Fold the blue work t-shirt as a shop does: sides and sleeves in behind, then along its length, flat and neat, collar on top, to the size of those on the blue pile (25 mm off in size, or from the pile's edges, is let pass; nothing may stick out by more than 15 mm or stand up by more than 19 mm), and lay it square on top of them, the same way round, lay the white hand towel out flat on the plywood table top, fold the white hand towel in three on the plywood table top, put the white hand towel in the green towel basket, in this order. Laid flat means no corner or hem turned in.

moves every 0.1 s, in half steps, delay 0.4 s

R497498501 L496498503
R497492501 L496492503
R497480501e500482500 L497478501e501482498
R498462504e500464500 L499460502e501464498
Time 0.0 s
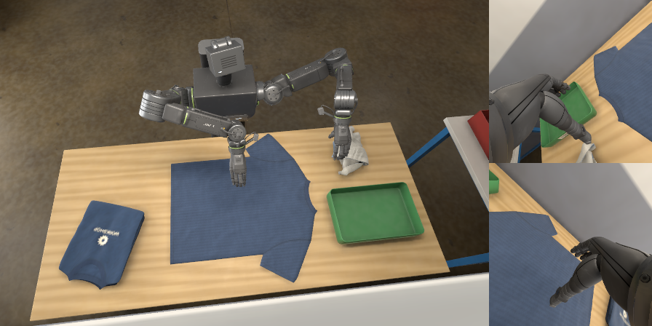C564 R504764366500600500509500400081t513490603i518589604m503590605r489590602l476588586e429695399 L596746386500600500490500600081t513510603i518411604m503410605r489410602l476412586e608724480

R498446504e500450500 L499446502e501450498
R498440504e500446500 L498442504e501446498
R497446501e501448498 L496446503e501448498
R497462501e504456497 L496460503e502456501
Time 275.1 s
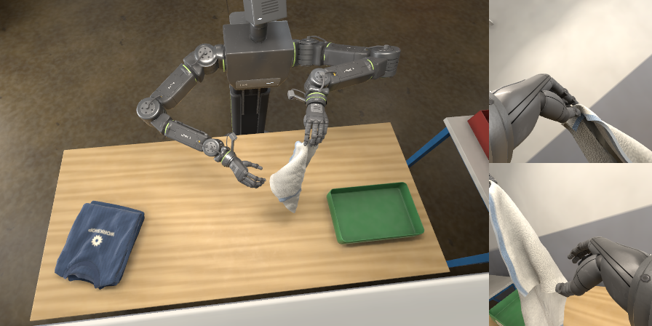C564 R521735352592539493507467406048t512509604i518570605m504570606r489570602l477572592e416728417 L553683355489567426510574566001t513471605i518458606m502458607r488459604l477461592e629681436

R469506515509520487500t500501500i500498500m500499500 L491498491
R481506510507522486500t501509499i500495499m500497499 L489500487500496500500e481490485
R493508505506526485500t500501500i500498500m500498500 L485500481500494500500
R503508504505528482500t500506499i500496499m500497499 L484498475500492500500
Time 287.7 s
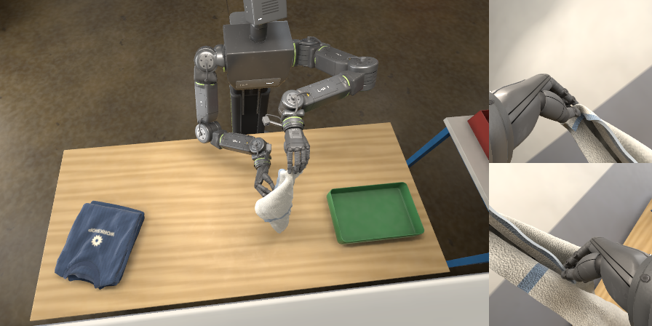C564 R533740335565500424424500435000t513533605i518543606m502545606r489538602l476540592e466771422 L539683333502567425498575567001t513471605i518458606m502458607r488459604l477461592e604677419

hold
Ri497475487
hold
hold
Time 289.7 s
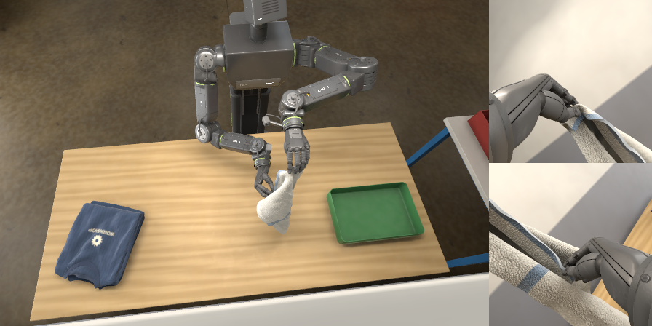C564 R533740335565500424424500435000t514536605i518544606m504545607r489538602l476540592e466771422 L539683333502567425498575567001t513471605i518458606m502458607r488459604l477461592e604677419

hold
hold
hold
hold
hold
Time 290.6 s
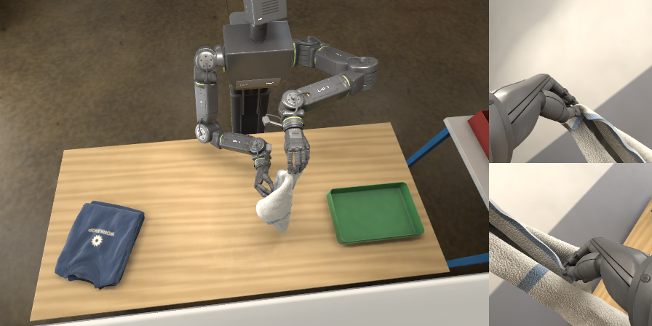C564 R533740335565500424424500435000t514536605i518544606m504545607r489538602l476540592e466771422 L539683333502567425498575567001t513471605i518458606m502458607r488459604l477461592e604677419

hold
hold
hold
hold
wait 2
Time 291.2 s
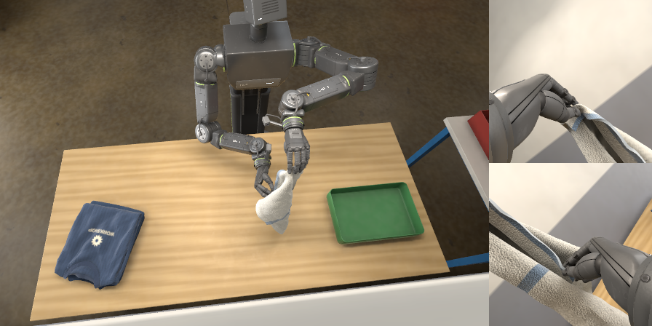C564 R533740335565500424424500435000t514536605i518544606m504545607r489538602l476540592e466771422 L539683333502567425498575567001t513471605i518458606m502458607r488459604l477461592e604677419

hold
hold
hold
hold
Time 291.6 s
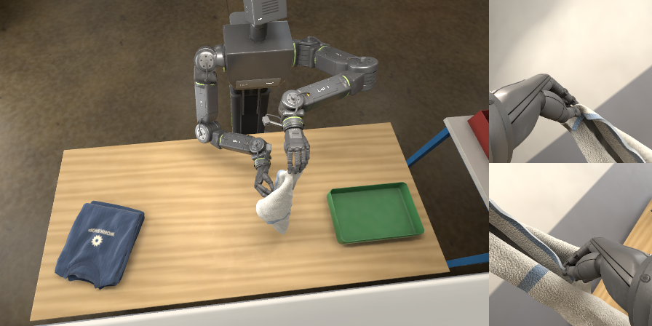C564 R533740335565500424424500435000t514536605i518544606m504545607r489538602l476540592e466771422 L539683333502567425498575567001t513471605i518458606m502458607r488459604l477461592e604677419

hold
R485498499499500511500 L505500503
R469496495500498521500 L511504501500502500500
R456492493500498530500 L515506501
R453490491499498531500e442476481 L516508499502504501500
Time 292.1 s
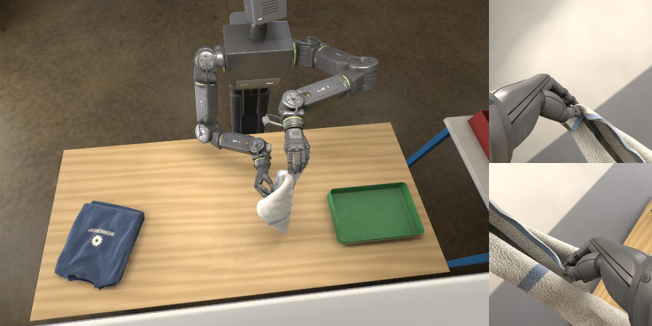C564 R533740335565500424424500435000t514536605i518544606m504545607r489538602l476540592e466771422 L539683333502567425498575567001t513471605i518458606m502458607r488459604l477461592e604677419

R455486492498498533500 L516508499
R455484492500498534500 L518508500e517504507
R456480493500498534500 L518508500500504500500e515504506
R459478492500498534500t505539475 L518506500
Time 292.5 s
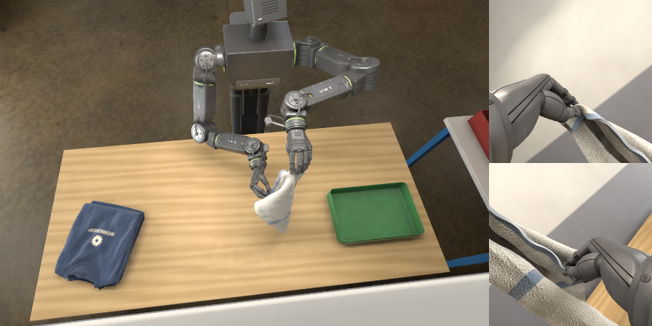C564 R527739333565509425425489434000t514536605i518544606m504545607r489538602l476540592e460769420 L541684332501567426499574567001t513471605i518458606m502458607r488459604l477461592e607678419

R461474493498496533500 L520506501500504500500
R462472491498496533500 L518508500
R464470492500498534500 L518508500
R465468493500498534500 L518508500500502500500
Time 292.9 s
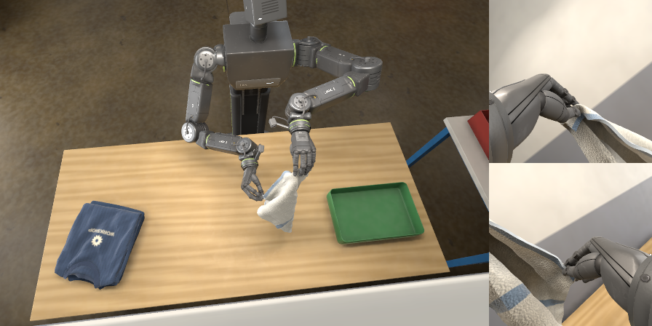C564 R520737332563522425430475434000t513536605i518545606m504545607r489538602l476540592e450764417 L544686332499567426500574567001t513471605i518458606m502458607r488459604l477461592e610679421

R467464494500498534500 L518508500500504500500
R470462493498496533500e463452480 L520508501
R472460492498496533500e466448479 L521506500501502498500
R474458493498498533500 L518506500503502499500
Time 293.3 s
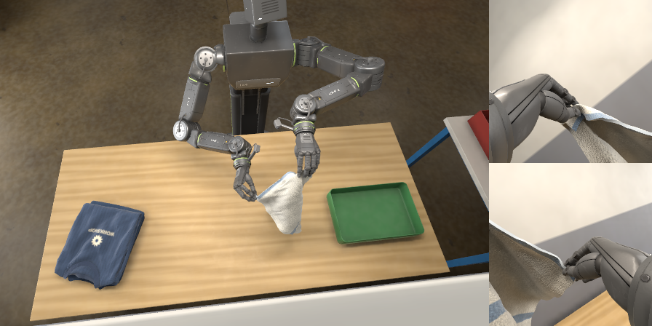C564 R513733330559534426437461432000t513537605i518545606m504546607r489538602l476540592e443758415 L547688331498567426501574567001t513471605i518458606m502458607r488459604l477461592e612680422

R478454495500498534500 L518506500502504501500
R480454494500498534500 L520508501
R483450493500496534500 L521508500500504500500
R485450494500496534500 L521508500
